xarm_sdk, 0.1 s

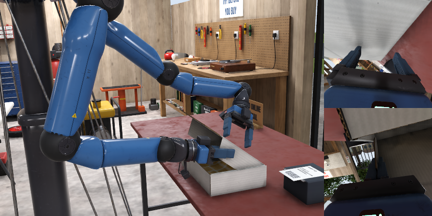R 452 -155 136, 98 1 -19, 0 100 4, 7. L 559 2 120, -41 -62 -67, 85 2 -53, 92. Base. Camera 3 -1105 527, 23 95 -22, 97 -25 -5
right.set_servo_cartesian([451.6, -155.2, 135.5, 169.1, 79.1, 169.3])
right.set_gripper_position(61)
left.set_servo_cartesian([558.9, 2.4, 120.3, -141.3, 31.3, 113.9])
left.set_gripper_position(835)
base.move(0.0, 0.0, 0.0)

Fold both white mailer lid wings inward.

right.set_servo_cartesian([452.1, -155.9, 134.0, 168.5, 78.6, 168.7])
right.set_gripper_position(205)
left.set_servo_cartesian([557.3, -0.5, 118.1, -141.4, 31.3, 114.0])
base.move(0.1, 0.0, 0.0)
